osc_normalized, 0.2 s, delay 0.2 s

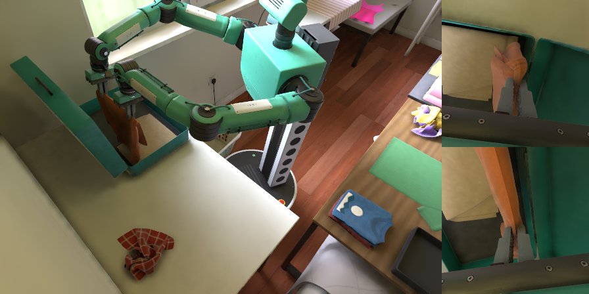R 777 -220 1073, 16 7 -98, 89 42 17, 7. L 691 -49 1070, 15 7 -99, 90 41 17, 7. Base. Camera 690 845 1896, -27 -58 -77, -93 37 5

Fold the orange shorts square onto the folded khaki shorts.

[0.043, 0.028, -0.071, -0.027, 0.035, 0.001, 0.90, 0.047, 0.025, -0.073, -0.017, 0.035, 0.000, 0.90, 0.000, 0.000, 0.000]
